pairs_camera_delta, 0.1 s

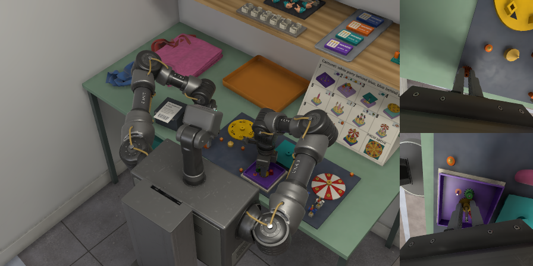R 255 151 1992, 5 70 71, 30 -69 66, 18. L 30 43 2118, 5 70 71, 79 41 -46, 11. Base. Camera 1566, -5 -70 -71

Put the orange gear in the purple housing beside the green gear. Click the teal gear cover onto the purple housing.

R: position x=+0 y=-7 z=-7 grip=+8 | L: position x=+0 y=+0 z=+0 rotation rx=+0.0 ry=+0.1 rz=-0.1 grip=-4 | base forward=+0 left=+0 turn_left=+0.0
